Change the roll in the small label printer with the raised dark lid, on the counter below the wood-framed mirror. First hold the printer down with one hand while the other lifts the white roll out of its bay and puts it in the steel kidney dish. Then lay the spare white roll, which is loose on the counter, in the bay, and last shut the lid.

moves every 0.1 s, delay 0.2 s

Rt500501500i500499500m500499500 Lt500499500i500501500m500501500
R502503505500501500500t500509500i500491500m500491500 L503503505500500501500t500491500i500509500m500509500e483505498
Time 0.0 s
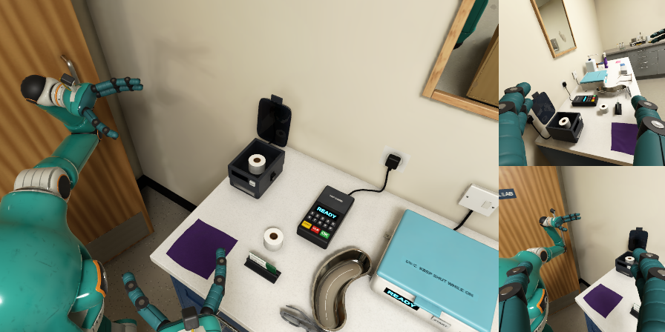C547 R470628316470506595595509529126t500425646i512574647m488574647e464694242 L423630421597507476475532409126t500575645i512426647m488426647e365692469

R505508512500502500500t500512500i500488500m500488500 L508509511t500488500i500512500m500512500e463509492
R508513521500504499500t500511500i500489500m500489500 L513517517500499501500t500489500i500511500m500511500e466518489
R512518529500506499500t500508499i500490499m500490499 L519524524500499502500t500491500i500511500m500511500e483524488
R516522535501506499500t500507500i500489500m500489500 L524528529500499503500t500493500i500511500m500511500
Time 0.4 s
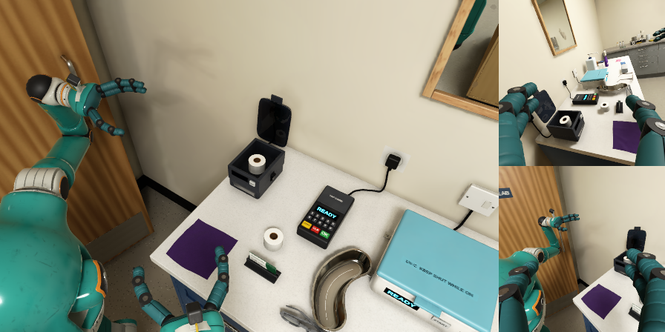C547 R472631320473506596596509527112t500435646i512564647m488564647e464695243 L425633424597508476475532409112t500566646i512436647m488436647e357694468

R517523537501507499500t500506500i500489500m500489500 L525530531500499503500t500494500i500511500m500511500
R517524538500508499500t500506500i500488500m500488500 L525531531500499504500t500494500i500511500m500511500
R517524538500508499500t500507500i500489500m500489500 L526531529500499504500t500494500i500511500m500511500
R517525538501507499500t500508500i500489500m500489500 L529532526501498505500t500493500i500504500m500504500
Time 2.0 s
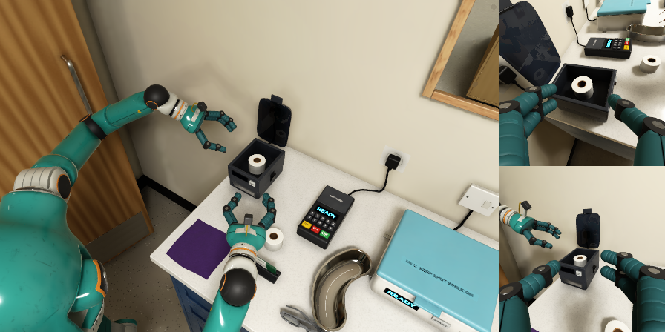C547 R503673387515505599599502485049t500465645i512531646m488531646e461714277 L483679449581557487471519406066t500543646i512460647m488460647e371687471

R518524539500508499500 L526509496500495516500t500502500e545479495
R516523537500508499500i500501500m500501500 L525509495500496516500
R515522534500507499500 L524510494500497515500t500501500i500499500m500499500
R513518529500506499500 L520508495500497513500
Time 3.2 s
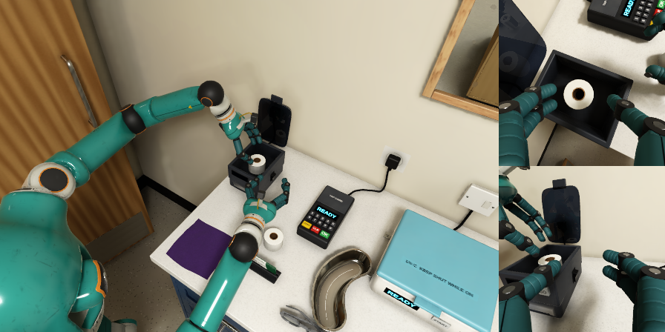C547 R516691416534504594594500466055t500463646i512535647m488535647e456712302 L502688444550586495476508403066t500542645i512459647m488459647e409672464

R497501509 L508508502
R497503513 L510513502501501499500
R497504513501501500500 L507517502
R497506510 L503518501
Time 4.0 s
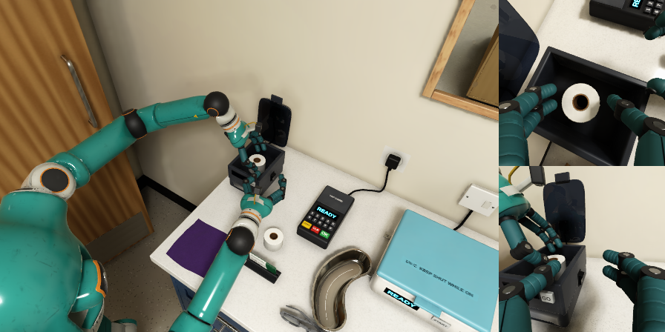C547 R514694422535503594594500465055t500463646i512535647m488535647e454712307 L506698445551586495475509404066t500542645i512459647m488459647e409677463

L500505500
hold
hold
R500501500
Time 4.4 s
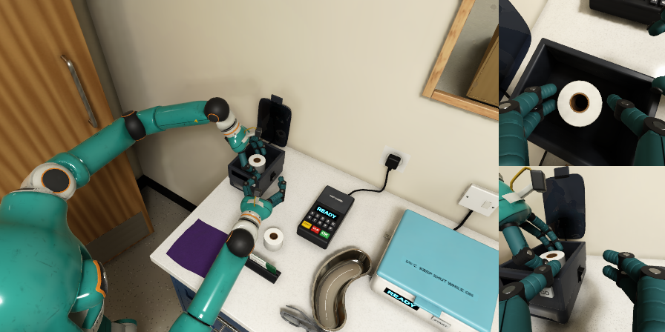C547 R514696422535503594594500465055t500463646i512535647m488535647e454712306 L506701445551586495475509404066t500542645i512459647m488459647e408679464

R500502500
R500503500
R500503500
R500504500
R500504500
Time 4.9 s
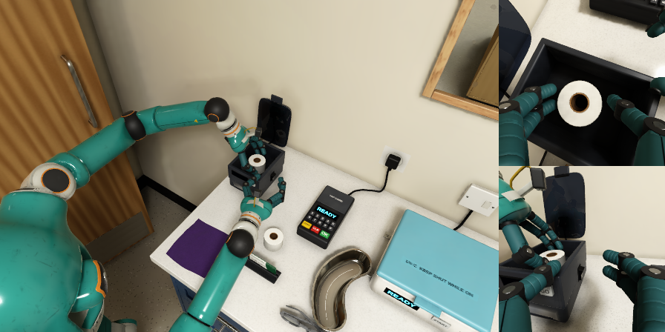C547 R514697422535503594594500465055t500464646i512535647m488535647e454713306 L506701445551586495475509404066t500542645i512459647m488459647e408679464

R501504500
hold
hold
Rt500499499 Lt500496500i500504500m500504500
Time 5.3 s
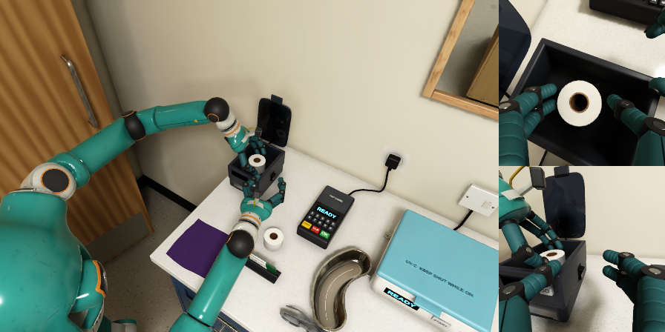C547 R514697422535502594594501465055t500464646i512535647m488535647e454713306 L506701445551586495475509404066t500542645i512459647m488459647e408679464

R500504500 Lt500488500i500512500m500512500
Lt500496500i500503500m500503500
Lt500498500i500502500m500502500
R500504499 Lt500498500i500501500m500501500
Lt500493499i500506499m500506499
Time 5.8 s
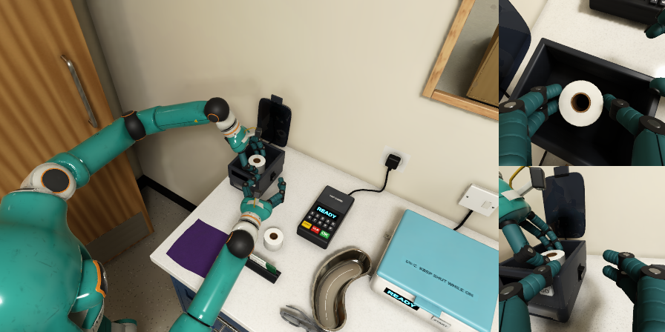C547 R514697422535502594594501465055t500463645i512535647m488535647e454713306 L506702445551586495475509404054t500536646i512465647m488465647e408679464

Lt500488498i500510499m500510499
Lt500499500i500501500m500501500
Rt500500501 Lt500495499i500503499m500504499
Lt500490498i500506499m500508499
L500498500t500486497i500509498m500511498
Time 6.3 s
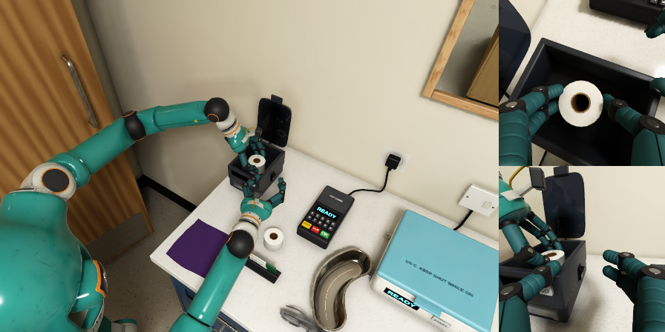C547 R514697422535502594594501465055t500463645i512535647m488535647e454713306 L506702445551586495475509404049t500533645i512468647m488466647e408679464

L500490500
L500480500t500486497i500510498m500512498
Rt500499500 L500473500
L499470499
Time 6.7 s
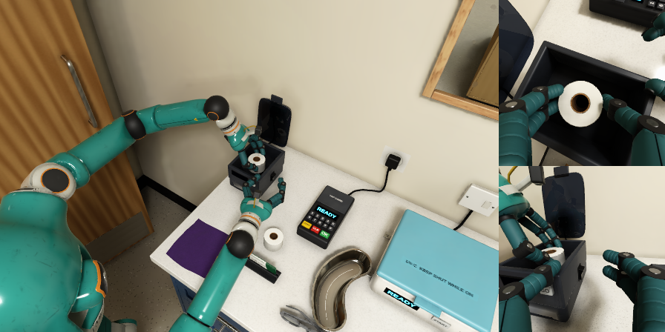C547 R514697422535502594594501465055t500464646i512535647m488535647e454713306 L506699445551586495475509404047t500532645i512469646m488467647e408678464

L497465498
L496460497
L496457494499500500500
L498460489
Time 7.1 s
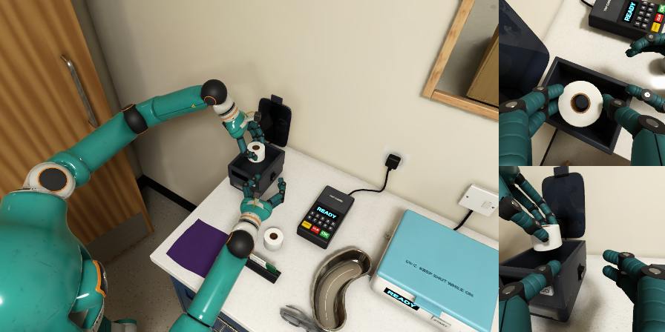C547 R514697422535502594594501465055t500463646i512535647m488535647e454713306 L505684445551586495475510404046t500532645i512469646m488467647e411672463

L506472476500501500500
L515486462500503500500
L521496454500503501500
L523501453500503500500e532502475
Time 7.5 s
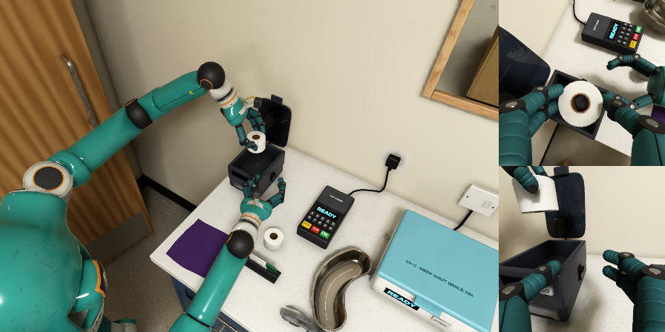C547 R514697422535502594594501465055t500463646i512535647m488535647e454713306 L506670436551586494474509404046t500532645i512469646m488467647e417664460

Rt500499499 L523503453500503500500
L523503453500503500500
L523504452500503500500
L523503452500503499500
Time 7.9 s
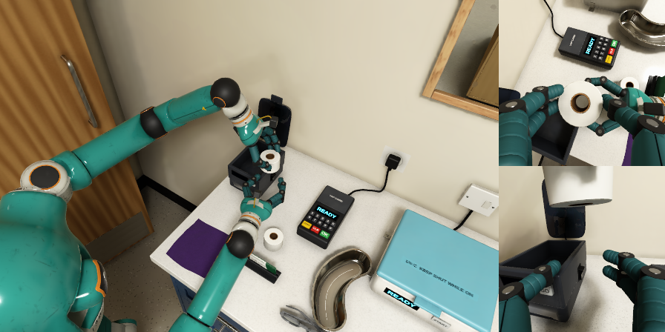C547 R514697422535502594594501465055t500463645i512535647m488535647e454712306 L515670416550586492469509405046t500532645i512469646m488467647e430664449

L523502452499503499500
L523502453499503500500
L523503453500503500500
L523503453500504499500
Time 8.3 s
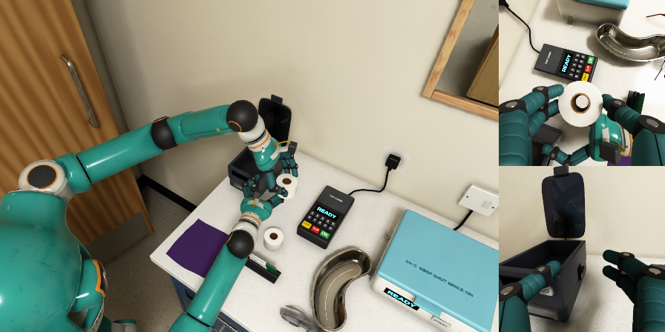C547 R514697422535502594594501465055t500463645i512535647m488535647e454712306 L525671394549586489465508407046t500532645i512469646m488467647e441662436

Rt500500501 L523503453500504499500
L522503453500503500500e516493456
L522504452500503500500e514493452
L522508454
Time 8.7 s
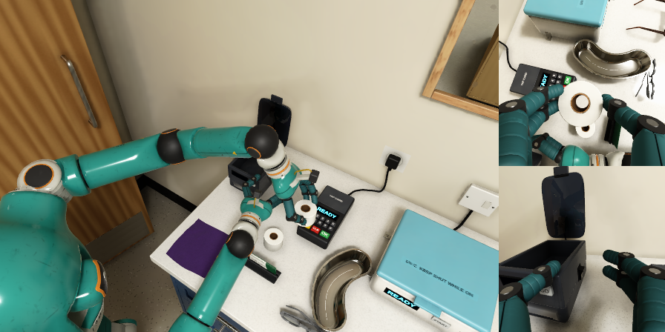C547 R514697422535502594594501465055t500463645i512535647m488535647e454712306 L535672373549586487460508409046t500532645i512469646m488467647e450659419

L521515457500502499500
L519524461
L516531467500501499500
L513534473
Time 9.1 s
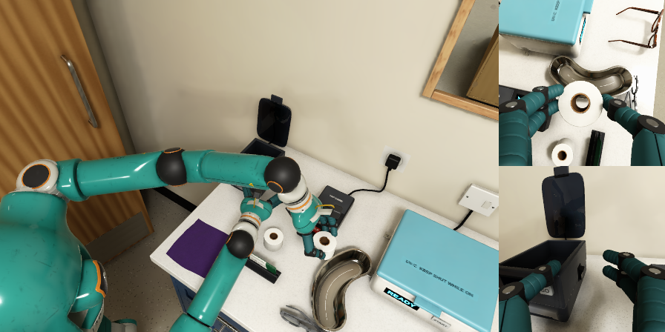C547 R514697422535502594594501465055t500463646i512535647m488535647e454713306 L544678353548587485457508410046t500532645i512469646m488467647e455655398

L510528481
L507519487
L504509493
hold
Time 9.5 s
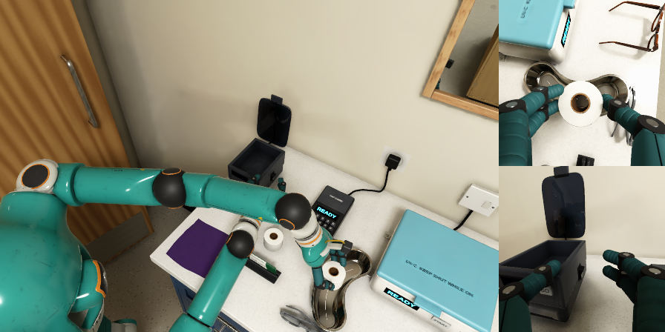C547 R514697422535502594594501465055t500463646i512535647m488535647e454713306 L549690342548586485456508410046t500532645i512469646m488467647e455658383

hold
Rt500500499
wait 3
L501500501
hold
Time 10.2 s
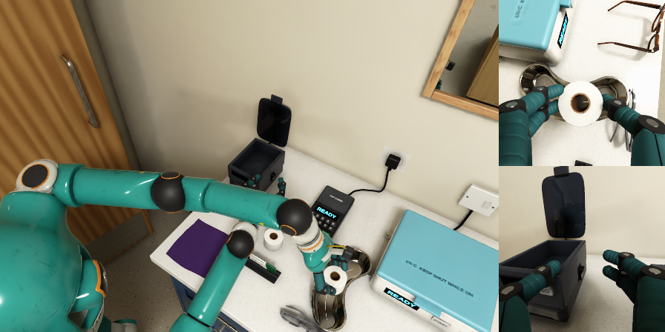C547 R514697422535502594594501465055t500463645i512535647m488535647e454713306 L549692340548586485456508410046t500532645i512469646m488467647e454658379

hold
hold
L499511499
Rt500500501 L499522499
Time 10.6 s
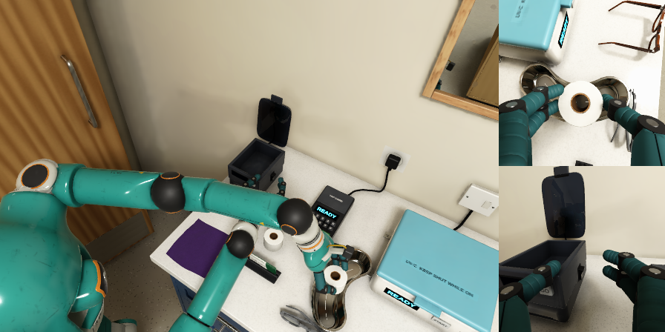C547 R514697422535502594594501465055t500463645i512535647m488535647e454713306 L550692341548586484456508410046t500532645i512469646m488467647e454658379

L499529500
L499529500
L499528500
Rt500499500 L500523500
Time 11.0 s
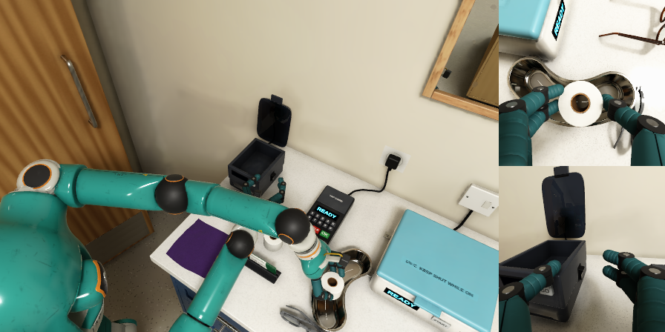C547 R514697422535502594594501465055t500463646i512535647m488535647e454713306 L549701340548586485457508410046t500532645i512469646m488467647e455663382

L500517500
L500512500
L500506500
hold
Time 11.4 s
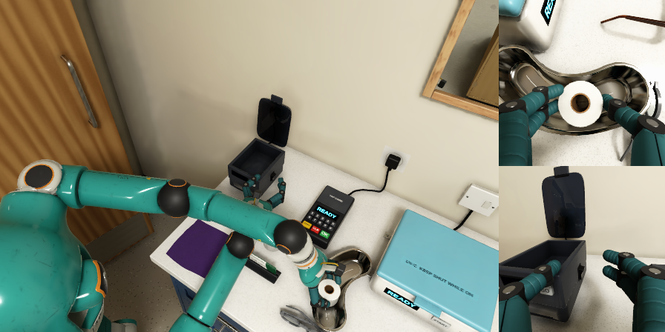C547 R514697422535502594594501465055t500463646i512535647m488535647e454713306 L549710340549586484457508410046t500532645i512469646m488467647e455670384

R501505500
hold
L501500500500500500500
Rt500499499
L501501500
hold
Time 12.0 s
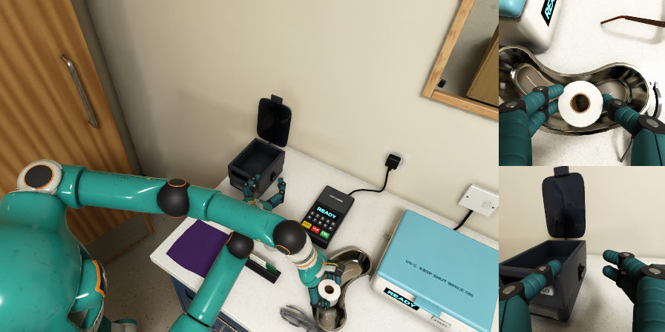C547 R514697422535502594594501465055t500463646i512535647m488535647e454713306 L549710340549586485457509410046t500532645i512469646m488467647e455670384

L500500500
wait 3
Rt500500501 Lt500487497i500509499
Lt500494499i500504499m500506499
Lt500501500i500499500m500499500
Lt500502500i500498500m500498500
Lt500503500i500497500m500497500
Lt500503500i500496500m500496500
Lt500506500i500494500m500495500
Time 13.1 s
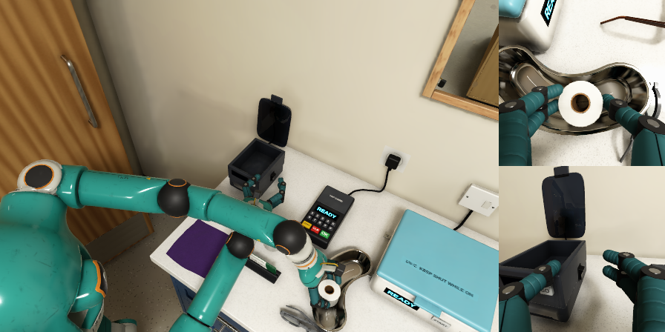C547 R514697422535502594594501465055t500463646i512535647m488535647e454713306 L549710340549586484457509410050t500534645i512467646m488465647e455670385

Lm500497500
hold
hold
hold
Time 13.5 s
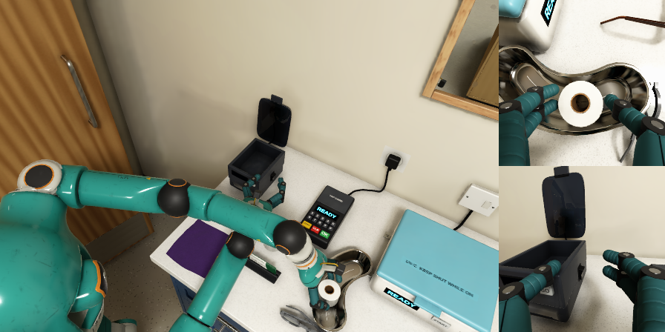C547 R514697422535502594594501465055t500463646i512535647m488535647e454713306 L549710340549586484457509410061t500539645i512462646m488461647e455670385

R499500495 L501496501
R496494488 L500489501500500501500t500501500i500499500m500499500
R492491476t500500499 L498480502t500505500i500495500m500495500
R487491465 L496471503
R484494457 L493466509500499500500
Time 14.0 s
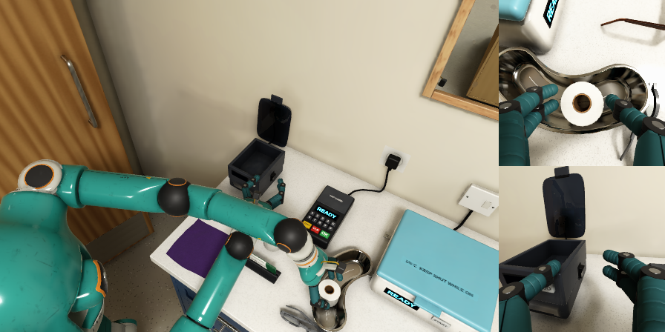C547 R513696420535503594594501465055t500463646i512535647m488535647e453714304 L549708341548586484457508410061t500540645i512461646m488461647e455668384

R483495454 L488463516500497500500t500502500
R483496453 L484471521500492500500
R482496453e488519464 L481486523500487501500
R482496453e488516464 L481497523500484501500
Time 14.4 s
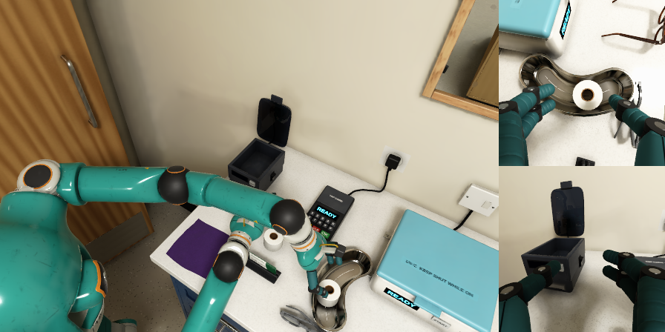C547 R507693402535503593593500464055t500463645i512535647m488535647e449725291 L546693345549586486458509409070t500544645i512457646m488457647e455663391

R483495452e489512463 L482499522500483500500
R483495452e488510461 L482500521500483500500
R482495452 L482501522501483501500
R482495452 L482501522501483501500
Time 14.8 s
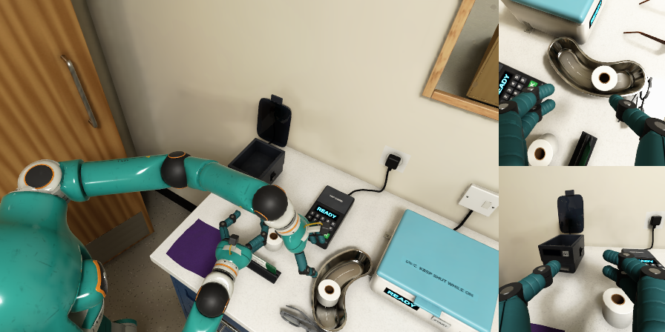C547 R499691381536503593593500464055t500463645i512535647m488535647e444732275 L538689355551586497480508402071t500545645i512457646m488457647e454664404

R483495453 L482500522500483501500e497505512
R483496455 L481501522500483501500
R484496457 L481502524500483500500
R487496464e485498468 L480510525500486500500e493501523
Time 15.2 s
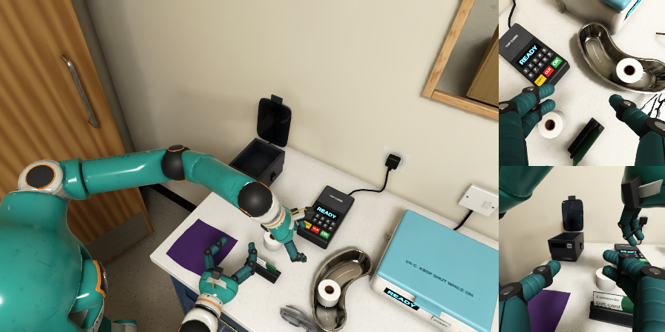C547 R491689360536503593593500464055t500463645i512535647m488535647e438734257 L529689365550586510506509401071t500545645i512457646m488457647e453666411

R491497474e488498478 L480519526501492501500e490505529
R495499486 L482521522501496501500
R498499495 L487517516
L493510509
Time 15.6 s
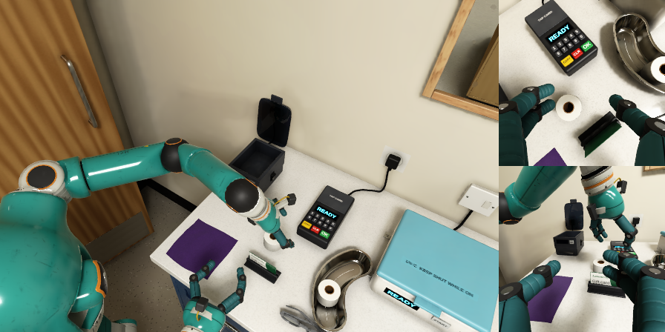C547 R485688344535503594594500465055t500463645i512535647m488535647e431734242 L521694377547586520525509404071t500545645i512457646m488457647e449668421

L498504503
hold
hold
hold
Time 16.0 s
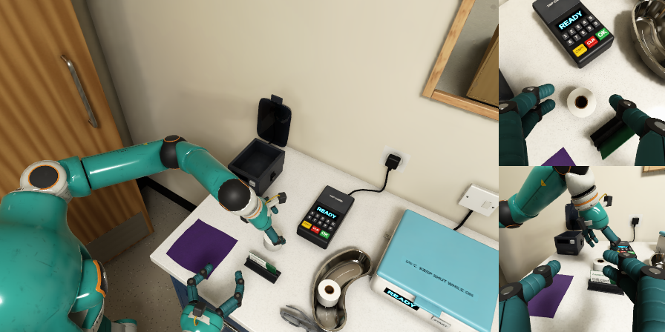C547 R485687343535503594594500465055t500463645i512535647m488535647e430734241 L517698381546586521527509404071t500545645i512457646m488457647e447671426

L500501500t500499500i500501500m500501500
L499508500499501500500
L498516501
L499520502
L499522501
